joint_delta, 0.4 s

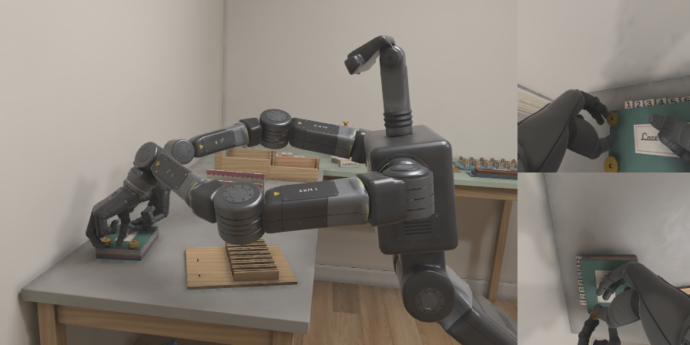R joints 110 4 -113 51 -58 46 -18, 720 73 68, 54 78 -32, -18 -26 -95, 13, tips 15 33 124, 23 61 125, 6 61 125, -10 40 66, -21 39 60. L joints 92 17 -70 60 38 -88 70, 719 173 46, 1 0 -100, -84 -55 -1, 26, tips 14 -27 124, 24 -70 126, 7 -67 125, -10 -40 66, -22 -39 59. Torso joints 166. Base. Camera 213 1142 477, 15 -96 -23, -99 -17 4

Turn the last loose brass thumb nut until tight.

R489507497511494478497508t500500500i500500500m501516502r500500500l500499500 L518429500390494531476499t501501500i500505499m500500499r500500500l501500500 T499 B500500500
